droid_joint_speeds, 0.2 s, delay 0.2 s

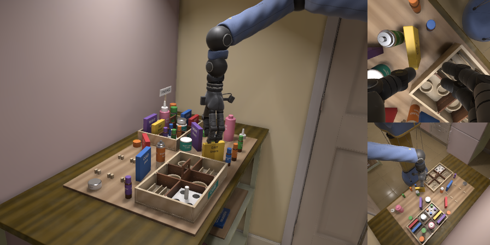R joints 104 49 -123 115 -65 -1 23, 667 -306 151, 0 1 -100, -65 76 1, 44, tips 0 -34 177, 15 32 178, -15 33 178. Torso joints 854. Base. Camera 330 689 568, 39 -86 -34, -90 -43 5

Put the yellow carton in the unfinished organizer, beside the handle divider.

[-0.20, 0.10, 0.19, -0.07, -0.10, -0.10, -0.24, 0.71, 0.000, 0.000, 0.000, 0.000, 0.000, 0.000, 0.000, 0.000, 0.000, 0.004, 0.000, 0.000, 0.00]
